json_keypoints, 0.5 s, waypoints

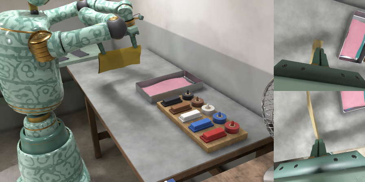R 401 -59 193, 26 0 -97, -1 -100 0, 2. L 588 -60 191, 18 0 -98, -1 -100 0, 2. Base. Camera -6 -1481 689, 34 83 -45, 91 -41 -8
{"right": {"points": [370.6, -58.6, 309.3, 401.4, -47.7, 193.3, 401.2, -69.8, 193.3]}, "left": {"points": [566.7, -59.6, 309.5, 587.6, -70.8, 191.3, 587.9, -48.7, 191.4]}, "base": [0.0, 0.0, 0.000]}

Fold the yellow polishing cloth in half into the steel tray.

{"right": {"points": [370.3, -58.2, 309.2, 400.7, -47.7, 193.2, 400.6, -68.7, 193.1]}, "left": {"points": [566.6, -59.1, 309.5, 587.6, -70.0, 191.3, 587.9, -48.2, 191.4]}, "base": [47.9, -90.8, 0.000]}
